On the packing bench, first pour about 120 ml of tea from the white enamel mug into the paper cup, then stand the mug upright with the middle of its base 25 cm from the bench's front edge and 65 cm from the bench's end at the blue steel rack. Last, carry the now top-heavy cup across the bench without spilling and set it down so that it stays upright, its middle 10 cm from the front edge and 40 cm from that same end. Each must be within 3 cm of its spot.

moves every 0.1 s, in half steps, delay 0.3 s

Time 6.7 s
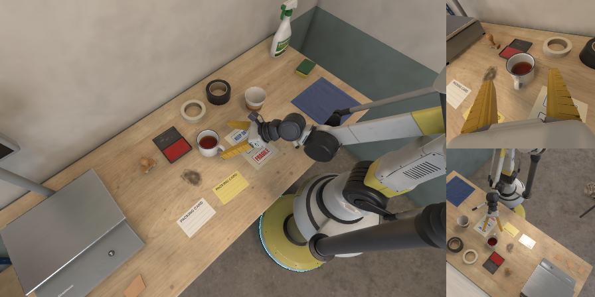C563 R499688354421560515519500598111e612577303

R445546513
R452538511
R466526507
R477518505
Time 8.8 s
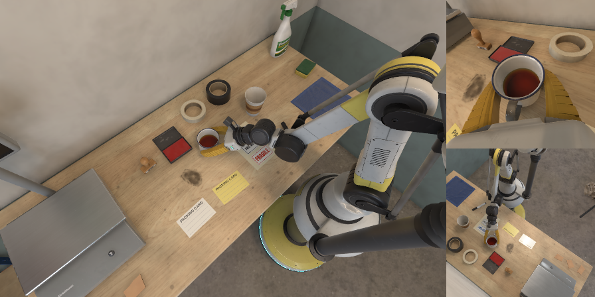C563 R480702358422560516520500598079e581583320

R551438530502502501500
R563442539500504500500
R570446541499504496500
R574450544500504494500
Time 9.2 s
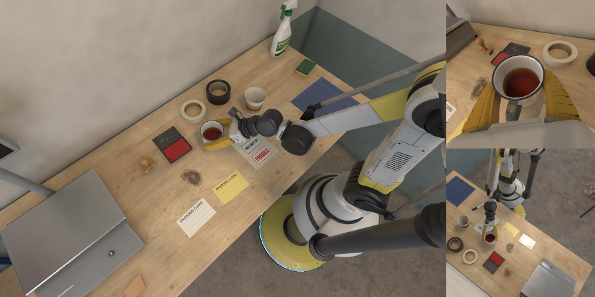C563 R486691361423561516521500598079e597578313

R575454545499504491500
R577458548498504489500
R579462548497504484500
R577468548498504482500
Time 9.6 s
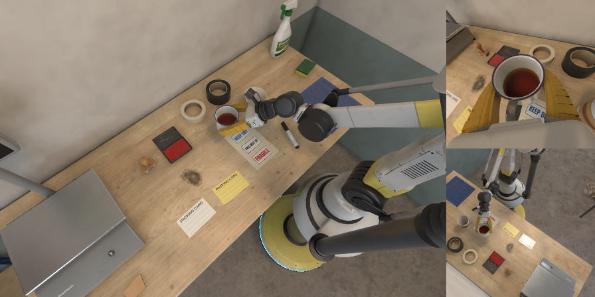C563 R500679370425564517522500597079e614577301

R577474548498504482500
R577482548496504480500
R579492548493504477500
R579500548494506475500
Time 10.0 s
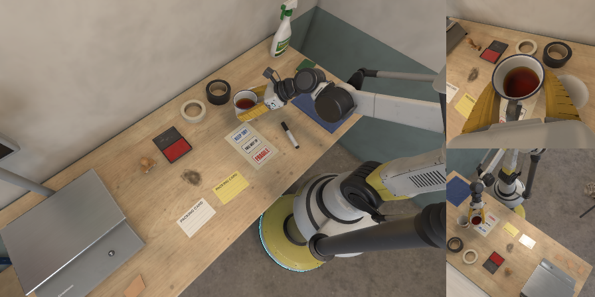C563 R518670381432572517524500597079e621578291

R575504547494504475500
R572504542494504475500
R561504538495504477500
R549504530496502482500
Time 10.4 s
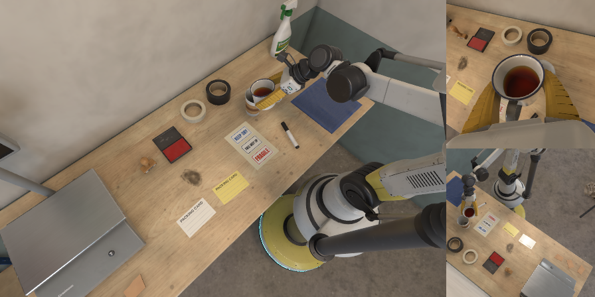C563 R535668391445582515527500596079e618578289

R531502521496502488500
R519502513499502491500
R507500504499500496500
R502500501
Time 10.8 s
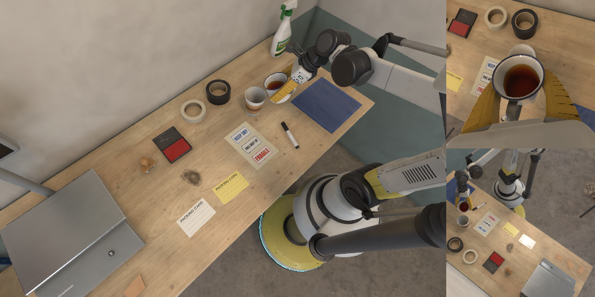C563 R548668399458590513529500596079e615577293

hold
hold
hold
R496502501499500496500
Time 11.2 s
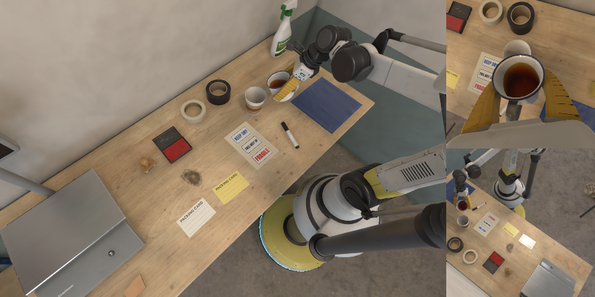C563 R550669400462592512529500596079e614577295

R491506501498500489500
R485514501494500479500
R483520500491500471500
R485520501490500469500
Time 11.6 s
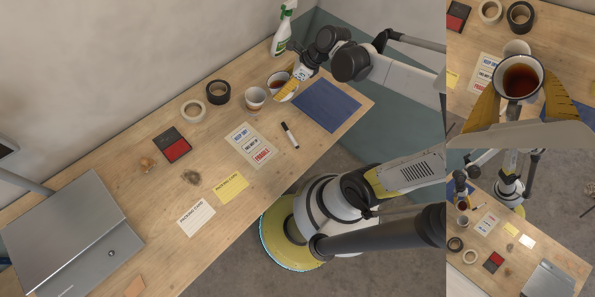C563 R550669400463592511529500596079e614577295

R489516501491500471500
R496508501493500478500
R498504499493500483500
R500502500494500485500
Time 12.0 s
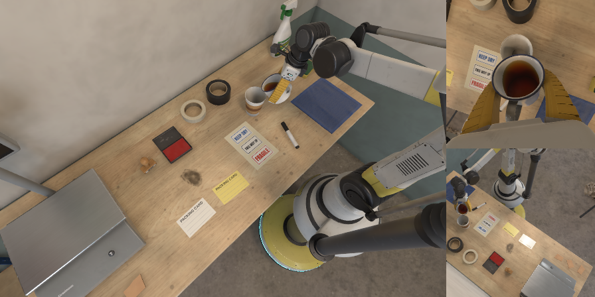C563 R547673401482598506529500596079e610577305

R500500500496500488500
R500498500496500488500
R500498500498500489500
R498498499496500488500
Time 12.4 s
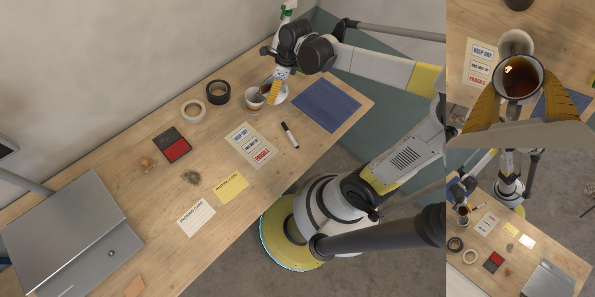C563 R546675401496600501529500596079e606577312

R500498500496500488500
R497500501496500488500
R498498499496500488500
R498498499496500488500
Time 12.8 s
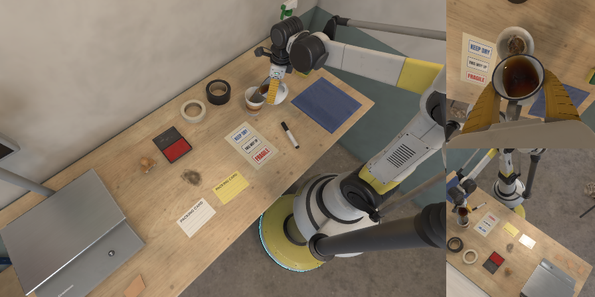C563 R546675401505600499530500596079e603578315

R499498502496500488500
R497498501496500488500
R498498499498500489500
R498498499498500487500
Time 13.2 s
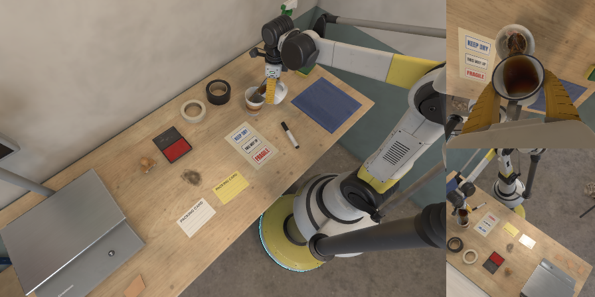C563 R546675401514599495530500596079e599579319

R497498501496500488500
R497498501496500488500
R498498499496500488500
R498498499497500490500
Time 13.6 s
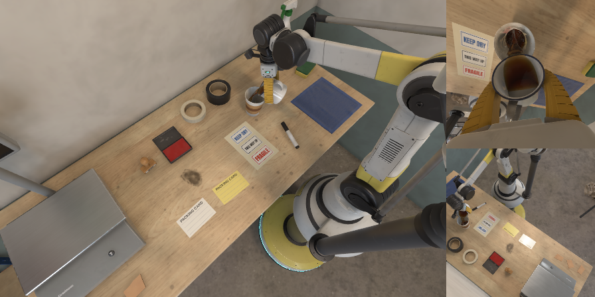C563 R546675401523597493530499596079e596580323

R499500502498500493500
hold
R500498500499500502500
R500498500501500509500
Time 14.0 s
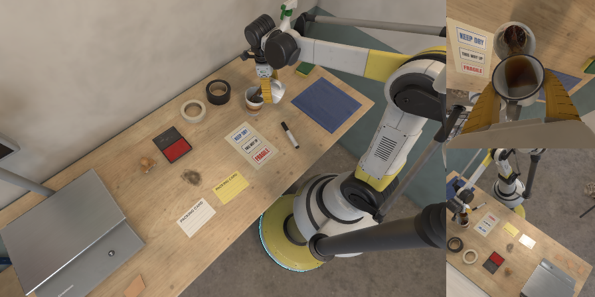C563 R545675401532594491529500596079e592581326

R503500499505500516500
R505500498509500524500
R505498498510500531500
R504498499512500534500
